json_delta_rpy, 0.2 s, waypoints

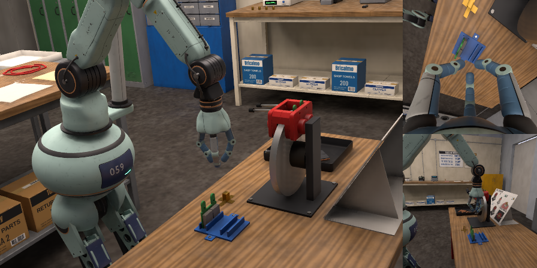R 463 11 202, 0 4 -100, 100 0 0, 22, tips 0 -19 146, 16 10 146, -17 10 147. Base. Camera 1156 -986 749, -56 75 -36, 82 56 -10

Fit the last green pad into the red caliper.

{"arm": {"position": {"x": -19.3, "y": -25.0, "z": -38.0}, "rotation": {"roll": -1.5, "pitch": -0.4, "yaw": 0.0}, "thumb": {"thumb_x": 0.0, "thumb_y": 0.1, "thumb_z": 0.0}, "index": {"index_x": 0.3, "index_y": 0.1, "index_z": 0.1}, "middle": {"middle_x": 0.3, "middle_y": -0.1, "middle_z": -0.1}}, "base": {"forward": -0.2, "left": 0.0, "turn_left": 0.0}}
